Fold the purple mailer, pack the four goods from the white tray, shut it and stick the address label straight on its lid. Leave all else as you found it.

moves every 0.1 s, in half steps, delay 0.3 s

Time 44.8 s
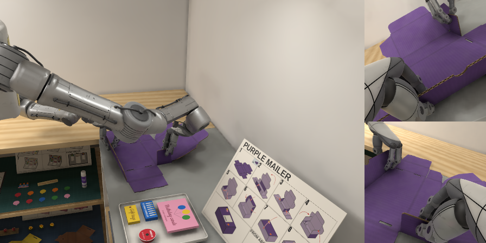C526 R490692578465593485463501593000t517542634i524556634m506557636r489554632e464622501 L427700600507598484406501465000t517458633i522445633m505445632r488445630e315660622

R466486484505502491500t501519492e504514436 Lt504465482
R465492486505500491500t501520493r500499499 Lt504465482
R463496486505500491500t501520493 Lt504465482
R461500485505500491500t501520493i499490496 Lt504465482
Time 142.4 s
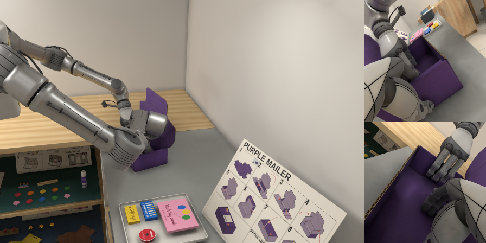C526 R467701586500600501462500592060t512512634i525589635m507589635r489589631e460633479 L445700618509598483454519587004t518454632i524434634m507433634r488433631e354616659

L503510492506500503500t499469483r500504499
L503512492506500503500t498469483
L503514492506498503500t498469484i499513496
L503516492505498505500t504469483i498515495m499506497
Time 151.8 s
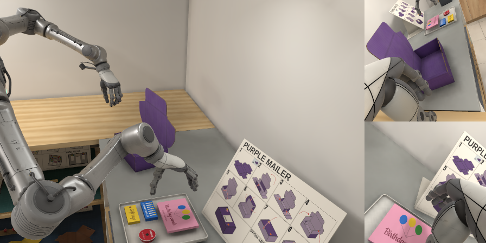C526 R498673488500600500596500529103t508485630i525617632m506618633r489619628e426631406 L421662640500600500429500570028t515472634i525427636m506428635r489427632e325576668

R518570500
R512568499
R504562500
R500552500
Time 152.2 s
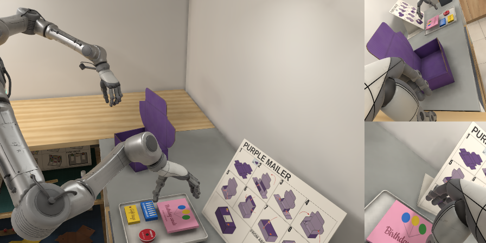C526 R500681488500600500596500529103t508485630i525617632m506618633r489619628e425634408 L421662640500600500429500570028t515472634i525427636m506428635r489427632e325576668

R500544498e494514513
R498530498
hold
R498502500
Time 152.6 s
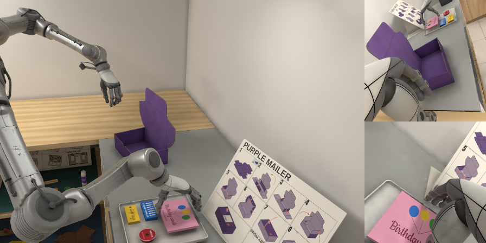C526 R502695489500600500596500529103t508485630i525617632m506618633r489619628e422639411 L421662640500600500429500570028t515472634i525427636m506428635r489427632e325576668

hold
Rt500499500i500501500m500499500
Rt500502502i500498502m500495502r500496502
R496500498t501506503i500494503m500492502r500493503
R496502498t501510503i500490503m500490502r500490503
R496504498t502511502i500489502m500489501r500489501
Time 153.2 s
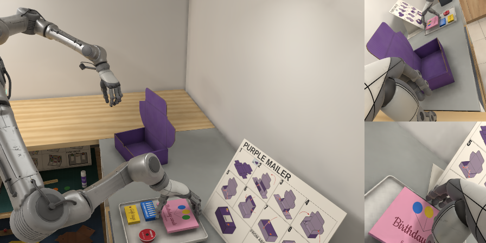C526 R502698489500600500596500529103t508485630i525618632m506618633r489619628e421640412 L421662640500600500429500570028t515472634i525427636m506428635r489427632e325576668

Rt501506501i500492501m500504500r500494500
R498502500t499501500i500498501m500499500r499500500
Rt500508502i500496502m500498501r500499500
Rt500514503i500493502m500493501r500498501
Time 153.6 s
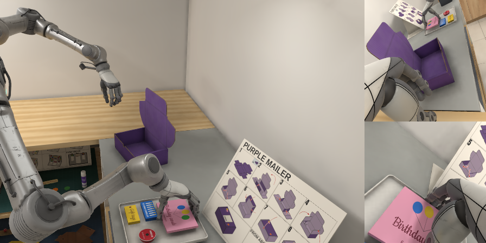C526 R501699488500600500596500529102t509491633i525609635m506609635r489609631e421641412 L421662640500600500429500570028t515472634i525427636m506428635r489427632e325576668

Rt500514503
Rt500518504i499489501m500493500
Rt500518504
R498480498t500518504r500499500 L500500496
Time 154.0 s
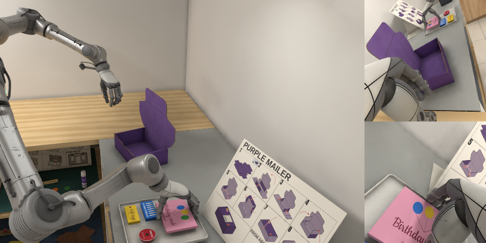C526 R501699489500600500596500529101t509491633i525608636m506608636r488608631e421641412 L421662640500600500429500570028t515472634i525427636m506428635r489427632e325576668

R498450498t500517504i500492501 L505502491498502498500
R498418500t500517503 L508504485498504498500
R495396505t500517503 L510506483498504498500
R487396525502498498500t500517503i499491501 L512506481496504498500
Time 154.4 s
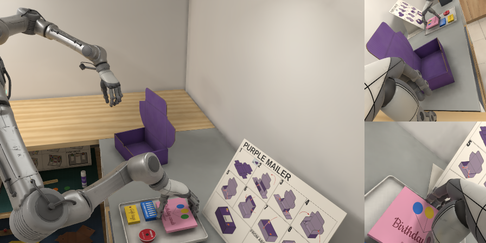C526 R501696488500600500596500529100t509490633i525607635m506607635r488608631e421640412 L421662640500600500429500571028t515472634i525427636m506428635r489427632e325576668

R474412551503496494500t500517503e531486514 L513508479497504496500
R462440578503494490500t500517503 L515508480497504496500
R455468593505494491500t500517503 L515510480496504498500
R450488601505494489500t500517503 L515510480496504498500
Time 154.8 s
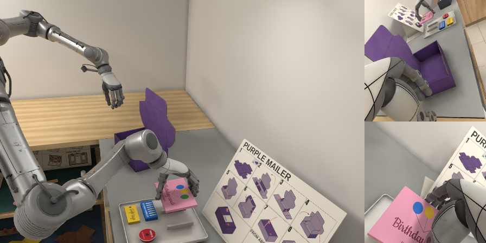C526 R500677492501600501595498530100t509491633i525607635m507607635r488608631e425634409 L424664636502600497431503573028t515472634i525427636m506428635r489427632e328579667

R449494603505494489500t500517503r501498500 L515510478497506496500
R449496603505492489500t500517503e505542575 L515508478497506496500
R449496603505492489500t500517503e505538575 L515508478497504496500
R450496601505492489500t500517503e501538579 L515508478497504496500
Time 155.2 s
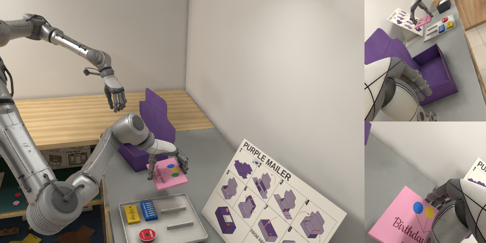C526 R491671512510599504594490534100t509491633i525607635m507607635r488608631e428640418 L428666632504600495434506575028t515472634i525427636m506428635r489427632e331582667

R450494601507494489500t500517503e496536582 L515508478496504498500
R450496601507494489500t500517503e494530582 L515508478496506498500
R449496603506492487500t500517503e494526584 L515508478497506496500
R450496601506492487500t500517504e492524586 L515510478497504496500
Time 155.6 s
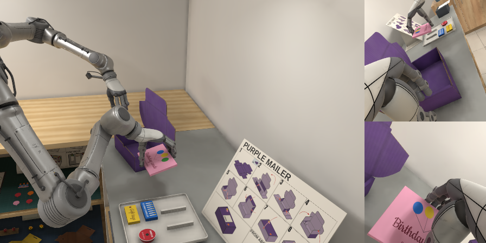C526 R481670533517598508591481538100t509491633i525607635m507607635r489608631e428649434 L431668627506599492437510577028t515472634i525427636m506428635r489427632e334586666

R450494601507492489500t500517504e492520586 L515508478496504498500
R450496601507494489500t500517504e490514585 L515508478496504498500
R452496599505494489500t500518504r500498500e490510585 L512510481498504498500
R450496599505492489500t500517504e488506585 L510510485498504498500
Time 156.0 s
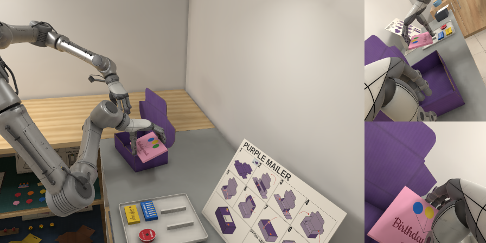C526 R473670552525596512587472541100t509490633i525607635m507607635r489608631e427655452 L434670624508599489439513578028t515472634i525427636m506428635r489427632e338590665

R450494599507492489500t500517504e486504583 L508510487498502498500
R463502594508494487500t501516504e489498575 L505510491
R484514587508494487500t501517504 L503512490500500498500
R503538563505496491500t501517504 L503512492500502498500
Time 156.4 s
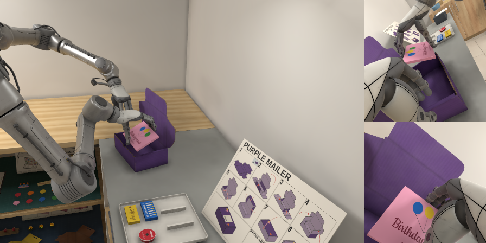C526 R462669577533593518582462544100t509491633i525607635m507607635r489607631e424657470 L437673620509599487442516580028t515472634i525427636m506428635r489427632e341593664

R516562532505498495500t501517504r500497501 L503512494
R519572510500498504500t501517504 L501510494
R514568502494498515500t501517504r500498501e501498508 L499510494500500500500
R508558499489500523500t501517504r500499500e506494515 L498512496
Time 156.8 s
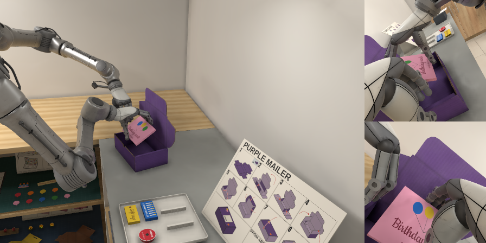C526 R459674594540589522577454545100t509490633i525607635m507607635r489607631e422657483 L438676619510599486443517580028t515472634i525427636m506428635r489427632e342596663

R504548498485500524500t501517504e506492521 L498512498
R500540498485500526500t501517504e505492523 L498512498
R500534496487500525500t501517504e506490521 L498512498
R500528496487500523500t501517504 L498512496
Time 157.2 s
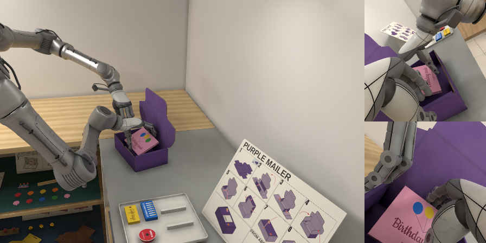C526 R461688595530594517581466547100t509490633i525607635m507607635r489607631e421657485 L439679619510598486443517580028t515472634i525427636m506428635r489427632e343598662

R500522496490500519500t501517504 L500512496
R500520498490500515500t501517504 L500510498
R500518498492500515500t501517504
R500518498492500515500t501517504
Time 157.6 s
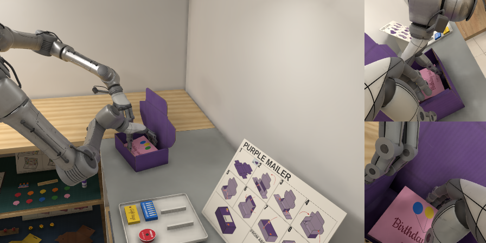C526 R461696594513599508585485550100t509490633i525607635m507607635r489607631e422655489 L438682618510598486443517580028t515472634i525427636m506428635r489427632e343599662

R500514498492500513500t501517504
R498508498495500507500t501517504r500498501
R498502498t501517504
Rt501516504
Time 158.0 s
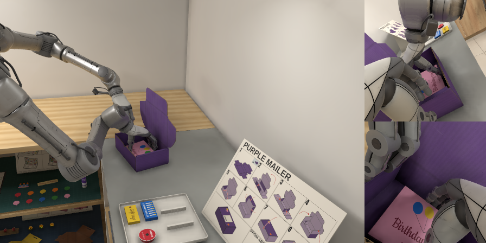C526 R461701594502600502586497550100t509490633i525607635m507607635r489607631e422654492 L439683619510598486443517580028t515472634i525427636m506428635r489427632e344601661

Rt501516504r500499500
hold
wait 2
L498496496
hold
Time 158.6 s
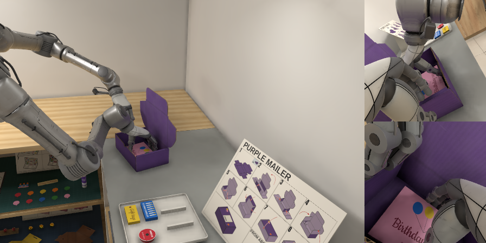C526 R461701594500600500586500550100t509491633i525607635m507607635r489608631e422653493 L439683619510598486443517580028t515472634i525427636m506428635r489427632e344601661

hold
Rt501515504 L500500496
R500496498t501507502i500496501m500497500r500499500 L502508498
Rt500500499i500501500m500501500r500501500 L502518498
R500494498t500499500 L502520498
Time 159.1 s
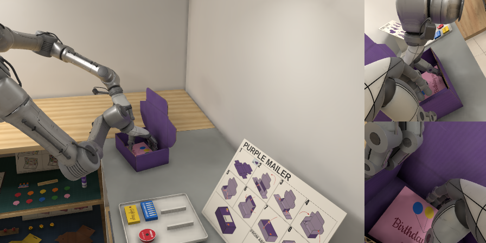C526 R461701594500600500586500550100t509491633i525607635m507607635r489608631e422653493 L439683618510598486443517580028t515472634i525427636m506428635r489427632e344600661

R498490498m500501500r500501500 L502518498
R498478498t500498500i500500501m500501500r500501500 L500520500m500498501
R500460500t500497499i500501500m500501500r500502500 Lm500498502
R500434500t499493496i500502500m500503500r500504500e521486507 L500518502
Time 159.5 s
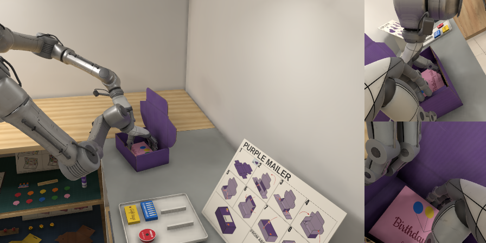C526 R461701594500600500586500550102t509490633i525609635m507608635r489609631e422653493 L439685618510598485443518580027t515472634i525428635m506429634r489427632e344602661

R498412498t499492496i500502500m500503500 Lm500497503e510502497
R487402490t499490495m500502500
R479406477t499488494e525486495 L500512502i499498500
R484434446498498502500t500499500i500501500m500502499r500502499e527494463 L500492502m500496504
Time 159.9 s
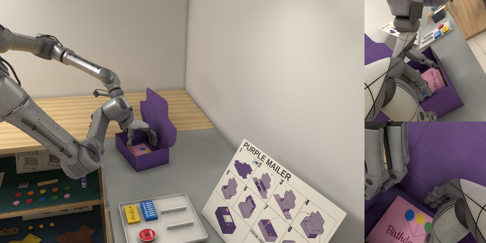C526 R460691594501600501586499550103t509491633i525611635m507612635r489612631e424652493 L440685618511598485444519580027t515472634i525428635m507429633r489427632e345603660

R496464415498494502500t500504502i500503499e520506430 L500466502m500496504
R507486394498492502500t501506503i500502499e513514405 L496444502504498502500
R512494387500492500500t501505503e510512397 L487432508504496502500i501501500m500501499
R512498385500492500500e507506392 L468436530507492505500m500502498
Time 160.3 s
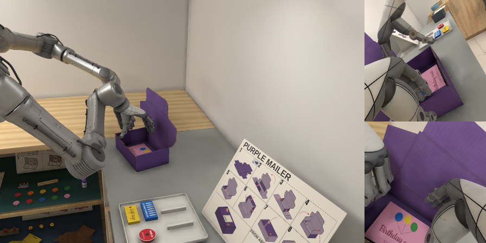C526 R457675587500600500586500551103t508482629i525614634m507614635r489615631e429650491 L439684619510598485443518580029t515472634i524427635m507426636r489427632e345602661

R514500387498492500500i500503499e503500392 L453444553511486509500m500502498
R515502389498492502500e501494391 L446452566513482512500
R515504391498492502500e497490389 L448456568513482512500
R517502389500492500500e493484388 L453464559511486511500
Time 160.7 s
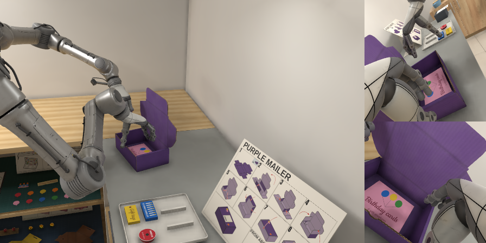C526 R460673567500600501583499556103t508487632i525611635m507615634r489615630e431653469 L437673622509599488441515579029t515472634i525427635m507426636r489427632e341592664

R517500389500492500500e489478388 L464470544509490509500
R515502389500492502500e487470388 L479484524505494505500
R517502389500492502500
R517502389498492500500
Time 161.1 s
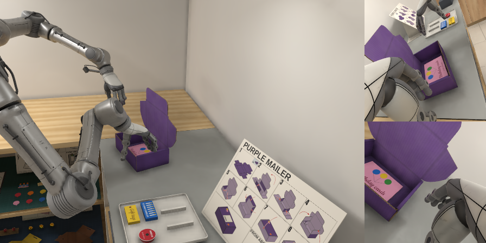C526 R463674545500600500579499561103t508488632i525613635m507615634r489615630e430651446 L426664636502600498431503572028t515472634i525427635m507427635r489427632e330579667

R515500391498492500500
R515500391500492500500 L498498498
R515500391500494500500
R515500391500494500500
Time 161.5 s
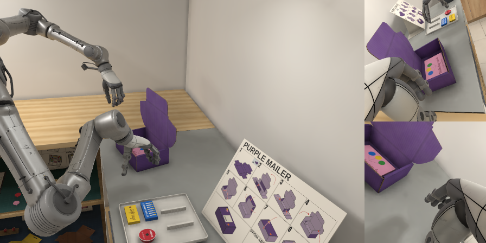C526 R467674519500600500575500566103t508488632i525613635m507615634r489615630e426644421 L424662640500600500429500570028t515472634i525427635m507427635r489427632e327577668

R515500391500492500500
R515500391500492500500
R515502391500492500500
R515502393500492500500e476396435
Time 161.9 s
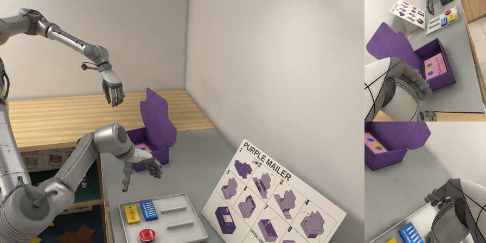C526 R470674497500600500571500570103t508488632i525613635m507615634r489615630e419630400 L423662640500600500429500570028t515472634i525427635m507427635r489427632e327577668

R515500395498492500500
R513498411498494500500
R508500432500496500500
R503500462
